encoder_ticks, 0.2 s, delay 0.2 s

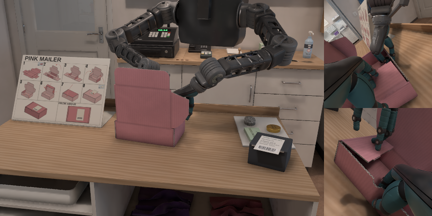R joints 65 30 -88 91 43 -55 46, 570 -36 34, -4 -3 -100, 89 44 -5, 0, tips 16 41 123, 21 55 123, 6 51 124, -12 51 122. L joints 66 35 -75 72 104 -57 -55, 609 114 94, 1 -7 -100, -19 98 -7, 56, tips 15 -17 124, 21 -101 126, 4 -74 125, -12 -76 121. Torso joints 418. Base. Camera 1666 606 547, -83 -45 -34, -47 88 0
2783,2389,1050,3088,2539,1426,2572,0,16,41,123,21,55,123,6,51,124,-12,51,122,2796,2449,1198,2872,3231,1394,1425,56,15,-17,124,21,-101,126,4,-74,125,-12,-76,121,418,0,0,2048

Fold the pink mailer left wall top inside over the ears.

2776,2388,1046,3084,2538,1429,2573,0,14,71,108,20,40,117,5,37,117,-12,50,122,2775,2422,1195,2842,3219,1412,1411,56,15,-14,124,21,-104,125,4,-65,125,-13,-68,121,417,0,0,2048
